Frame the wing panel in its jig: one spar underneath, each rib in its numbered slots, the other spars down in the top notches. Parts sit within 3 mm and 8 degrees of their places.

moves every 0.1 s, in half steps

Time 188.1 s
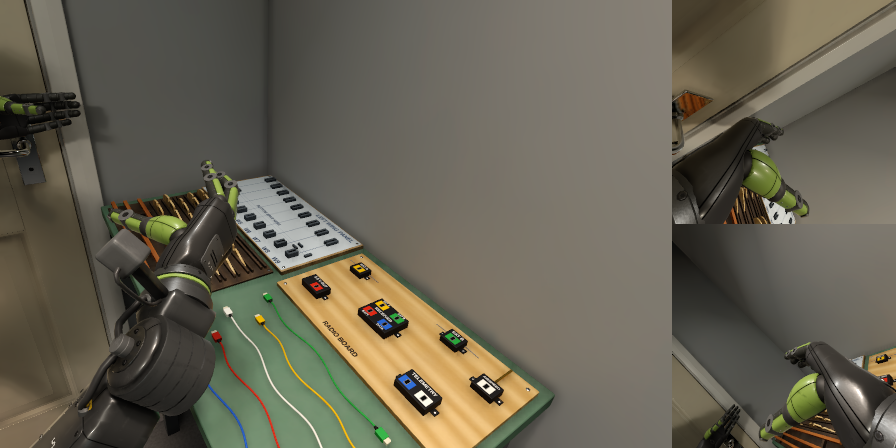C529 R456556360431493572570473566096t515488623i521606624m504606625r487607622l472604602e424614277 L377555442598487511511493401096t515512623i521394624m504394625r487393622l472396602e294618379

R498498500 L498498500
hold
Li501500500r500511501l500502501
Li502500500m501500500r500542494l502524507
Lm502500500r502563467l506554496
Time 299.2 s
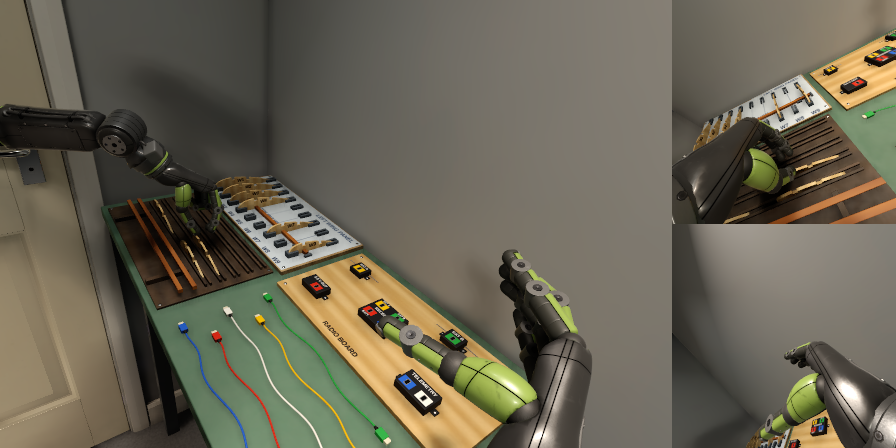C529 R529550312455493589587473542096t515488623i521606624m504606625r487607622l472604602e474607243 L446607426515597482420501440012t515467624i523440625m507439625r490460566l479461559e342560418

L500508492
L500504498
hold
hold
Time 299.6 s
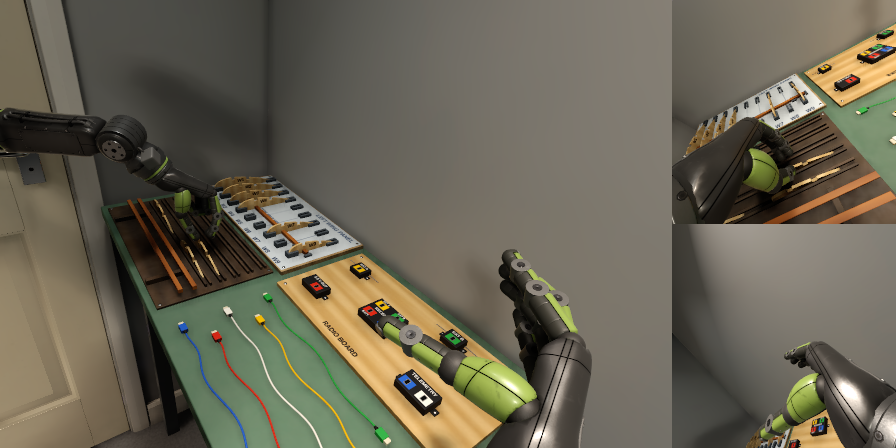C529 R529550313455493589587473542096t515488623i521606624m504606625r487607622l472604602e474607243 L446609426515597481419501441012t515467624i523440625m507439625r490460566l479461559e342561418

hold
L500506500498502500500
L498514500
L498522500
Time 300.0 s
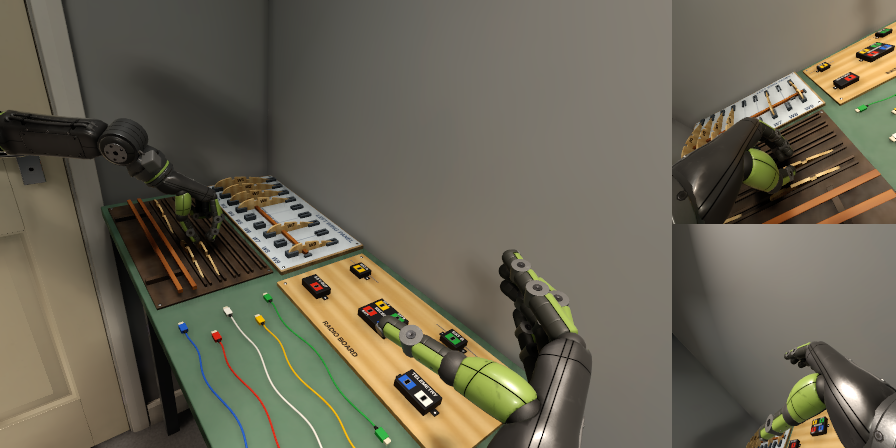C529 R529550312455493589587473542096t515488623i521606624m504606625r487607622l472604602e474607243 L446611426514597480419500442012t515467624i523440625m507439625r490460566l479461559e342562418

L498526498
L500522498
L500516498
L500510498
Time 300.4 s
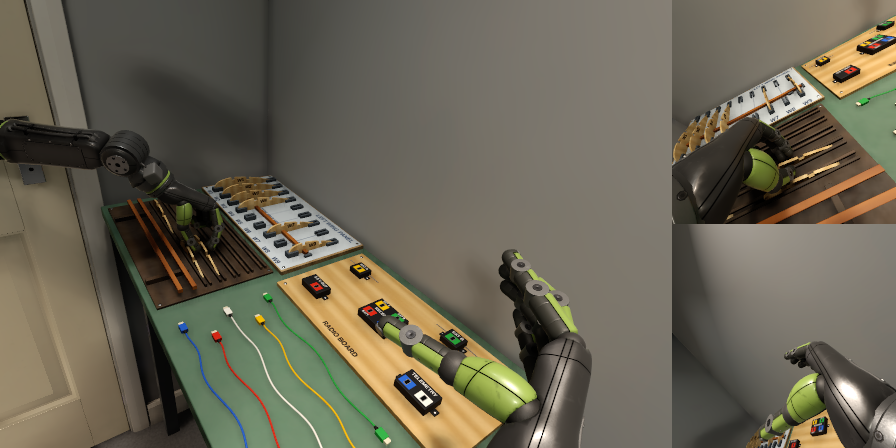C529 R529550312455493589587473542096t515488623i521606624m504606625r487607622l472604602e474607243 L446616426514597480419500442012t515467624i523440625m507439625r490460566l479461559e342564417

hold
L498500500
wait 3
Lt499498500i499503499m499503499
hold
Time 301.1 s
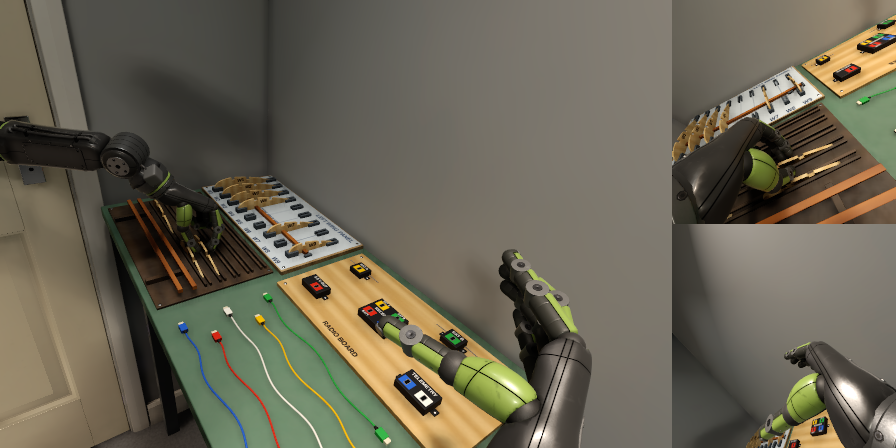C529 R529550312455493589587473542096t515488623i521606624m504606625r487607622l472604602e474607243 L446616426514597480419500442011t515467624i523441625m506440625r490460566l479461559e342565417

Lt500498500i499503499m499503499
Lt500497500i499502499m499503499
Li499502500
Lt501497500i499502500m500503499
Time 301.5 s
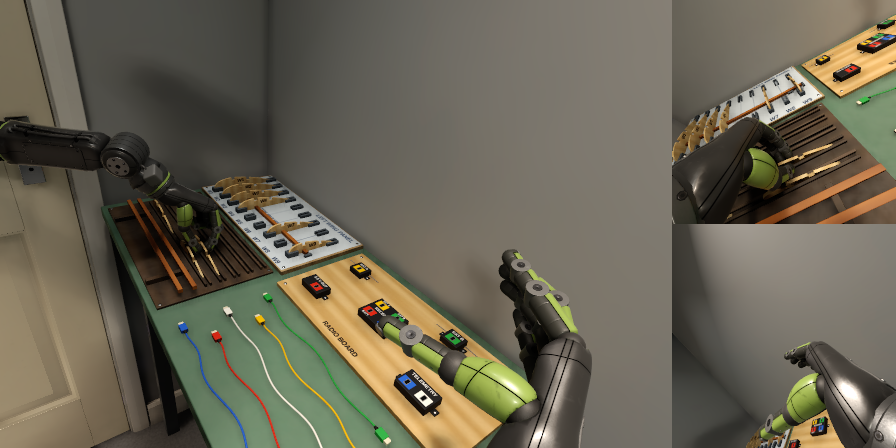C529 R529550312455493589587473542096t515488623i521606624m504606625r487607622l472604602e474607243 L446616426514597480419500442004t515463624i522444624m505444623r490460566l479461559e342565417

Lt501496499i500502499
Lt501496499i500503499m500503499
Lt501495499i500503499
Lt500495499m500503499
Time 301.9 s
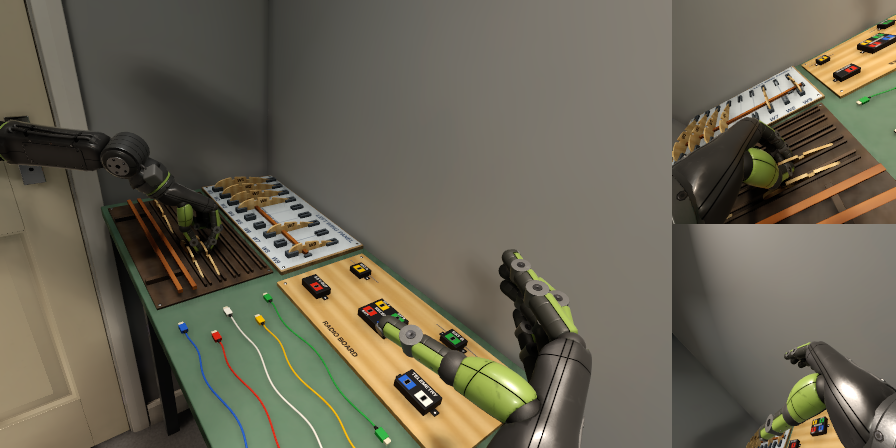C529 R529550312455493589587473542096t515488623i521606624m504606625r487607622l472604602e474607243 L446616426514597480419500442001t515462624i521446624m505446623r490460566l479461559e342565417

Li499503499
hold
L500496498
L500486498
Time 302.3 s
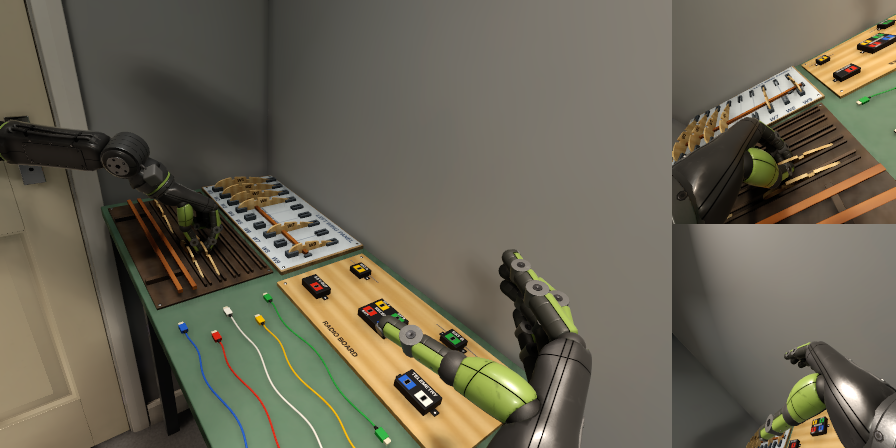C529 R529550312455493589587473542096t515488623i521606624m504606625r487607622l472604602e474607243 L446616426514597480419500442001t515462624i521446624m505446623r490460566l479461559e342565417

L500472498500498500500
L504452504500494500500
L512438512500486500500
L524446524500468500500
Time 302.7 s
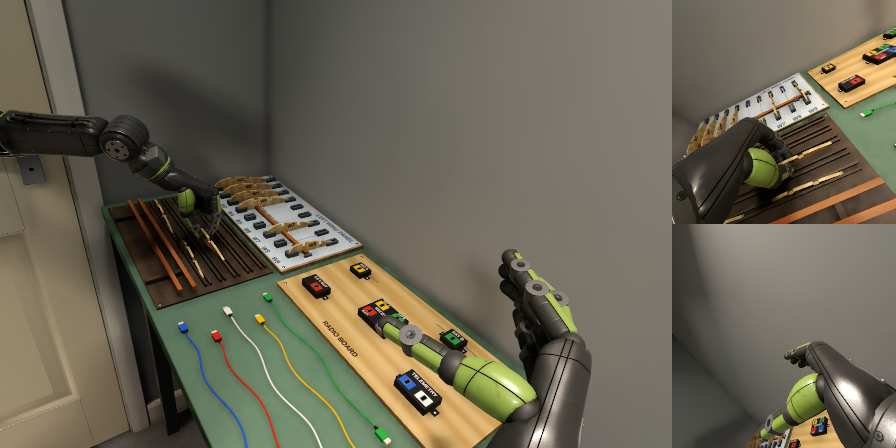C529 R529550312455493589587473542096t515488623i521606624m504606625r487607622l472604602e474607243 L447607427515597481422500438001t515462624i521446624m505446623r490460566l479461559e343563418

L534466536500454500500
L540484542500448500500
L540494544502446502500
L540498544502446502500
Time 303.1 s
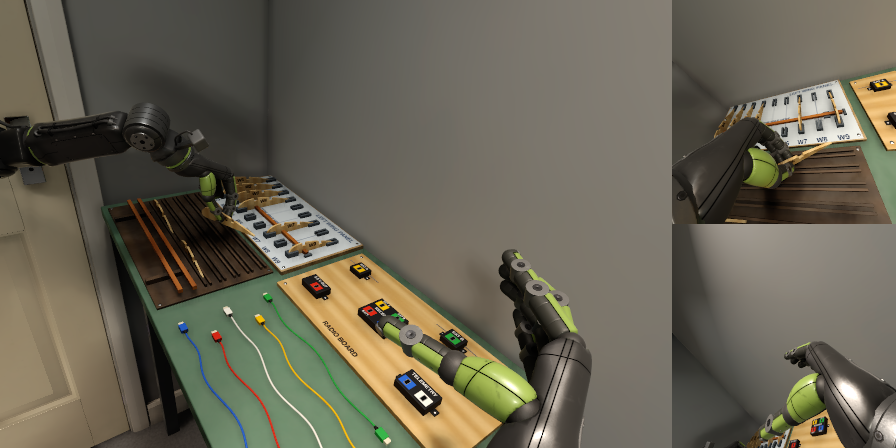C529 R529550313455493589587473542096t515488623i521606624m504606625r487607622l472604602e474607243 L455602437521597488451500413001t515462624i521446624m505446623r490460566l479461559e358574419

L540498542502446500500
L540498542502446500500
L540498542500446500500
L542498542500446500500e594508497
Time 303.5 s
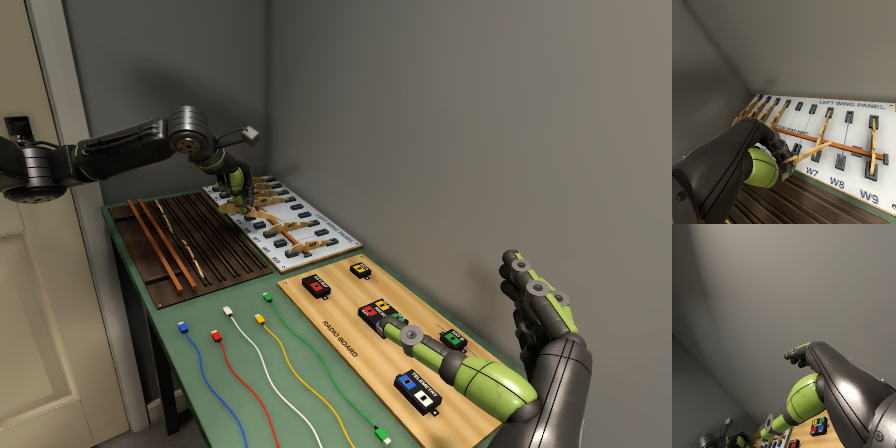C529 R530550312455493589587473542096t515488623i521606624m504606625r487607622l472604602e474607243 L465602447524597497490500400001t515462624i521446624m505446623r490460566l479461559e378582418

L542498542502446500500
L540498542502446500500
L540500542502448500500
L538506540502450500500
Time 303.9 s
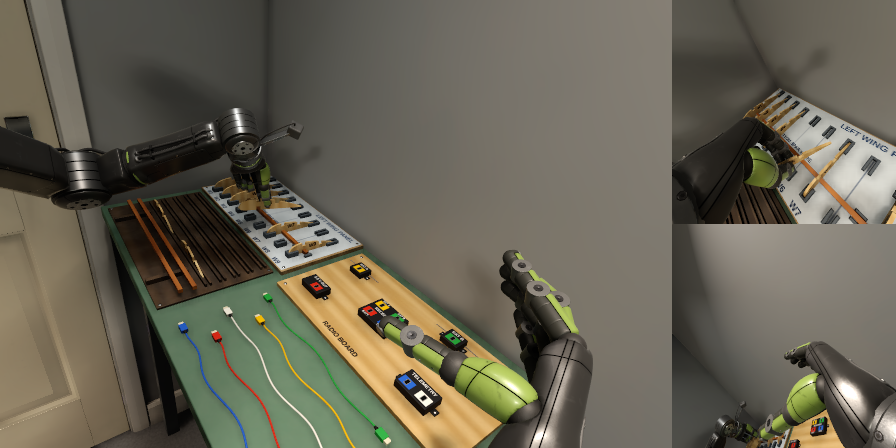C529 R530550312455493589587473542096t515488623i521606624m504606625r487607622l472604602e473607243 L474602457523597507531500405001t515462624i521446624m505446623r490460566l479461559e399581416

L532516534502456500500
L520528524500470500500
L510534514500482500500
L502526506
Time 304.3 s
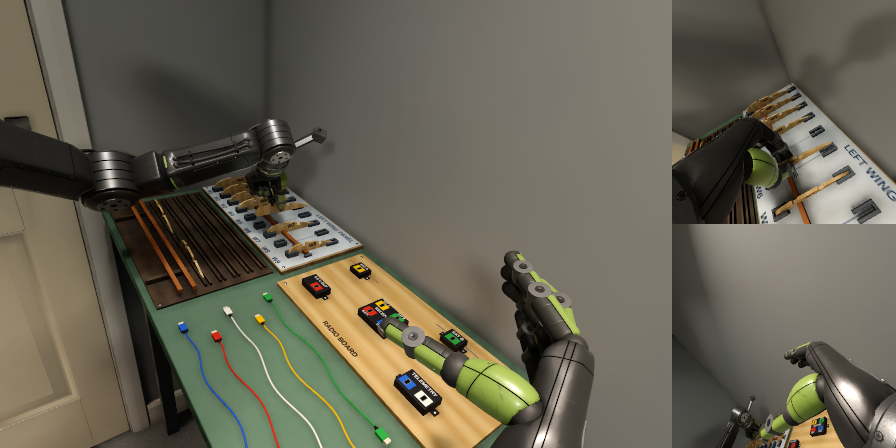C529 R530550312455493589587473542096t515488623i521606624m504606625r487607622l472604602e473607243 L480608463520597513554500416001t515462624i521446624m505446623r490460566l479461559e411579412

L500512502502498500500
hold
L498500498
hold
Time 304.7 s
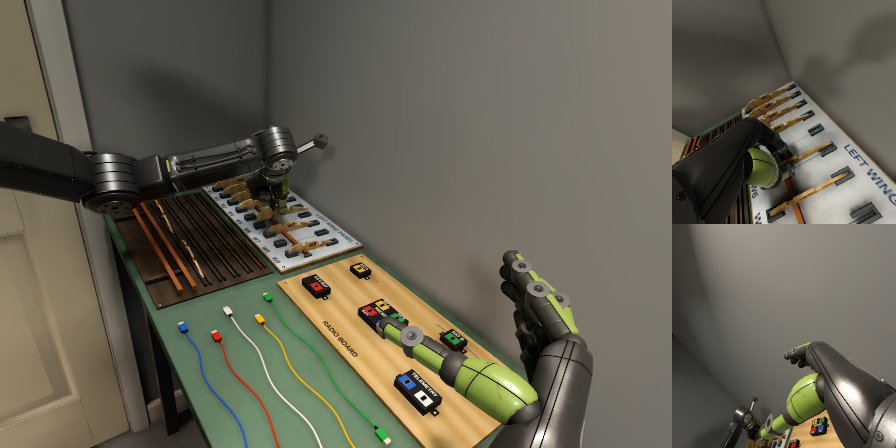C529 R530550312455493589587473542096t515488623i521606624m504606625r487607622l472604602e473607243 L480610464520597514555501416001t515462624i521446624m505446623r490460566l479461559e412579412

hold
L498498500
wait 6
L498500498494498496500
L498502498488498494500
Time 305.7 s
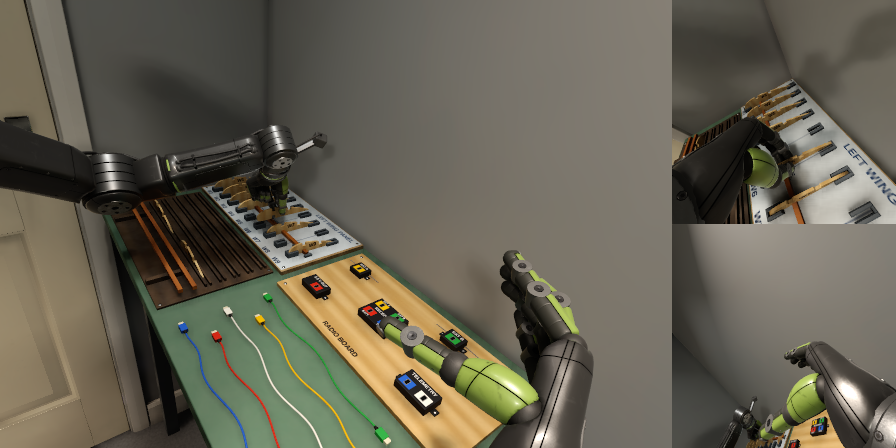C529 R530550312455493589587473542096t515488623i521606624m504606625r487607622l472604602e473607243 L480611463522597511555497417001t515462624i521446624m505446623r490460566l479461559e412579412

L498502500490500496500
L498500500494500498500
L498500500496498502500
L498500500498498504500
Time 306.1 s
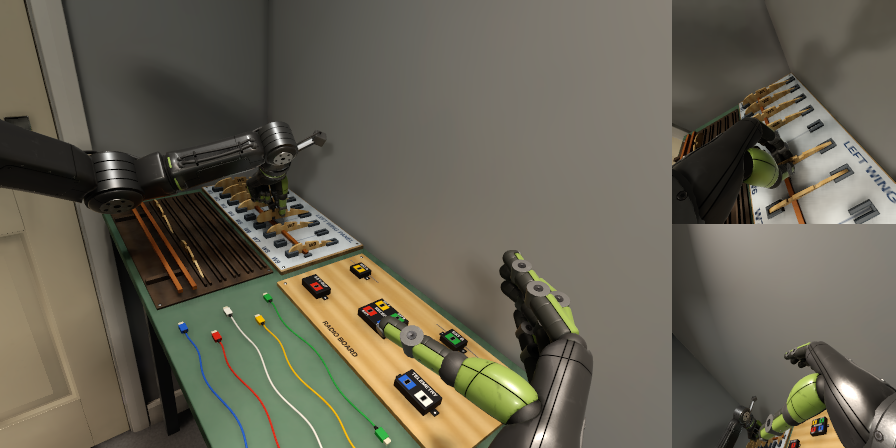C529 R530550312455493589587473542096t515488623i521606624m504606625r487607622l472604602e473607243 L480611463522597506556493417001t515462624i521446624m505446623r490460566l479461559e413579412

L498500500498500504500
L498502502
L498504502
L498504502500502500500
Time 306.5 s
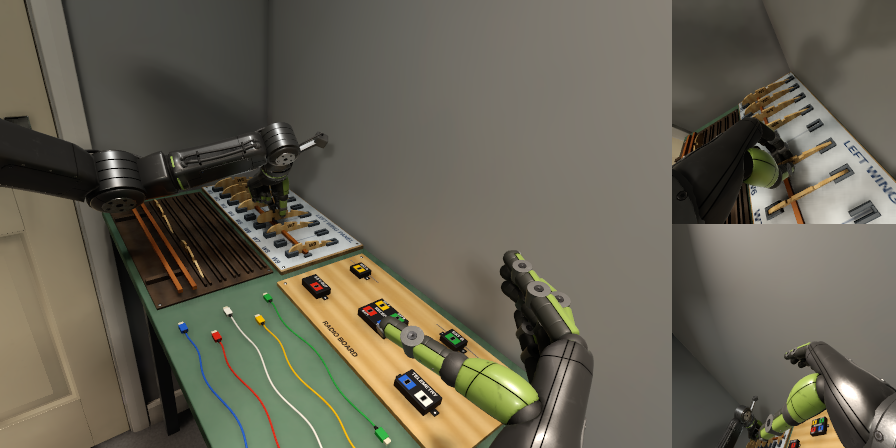C529 R530550312455493589587473542096t515488623i521606624m504606625r487607622l472604602e473607243 L480612464520598505555493417001t515462624i521446624m505446623r490460566l479461559e414578412

L498504502502504498500
L496502502
L494502500502502496500
L496502498502502496500
